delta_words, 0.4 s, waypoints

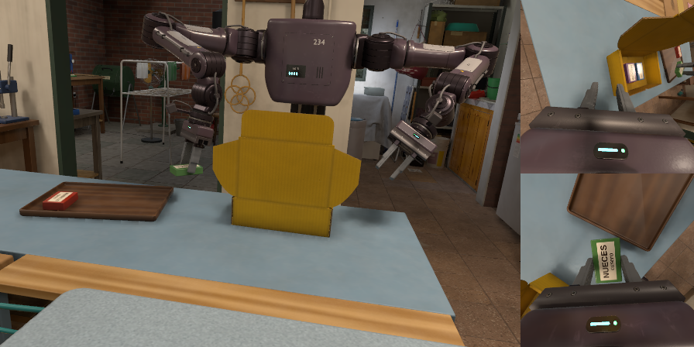R -187 288 1093, -22 97 -13, -52 0 85, 49. L 336 242 986, -64 72 -27, -75 -50 42, 33. Base. Camera 1200, 1 26 96, 100 -6 0

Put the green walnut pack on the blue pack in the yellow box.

R right 127 up 7 near 40 ccw 26 close 3 L right 0 B500500500
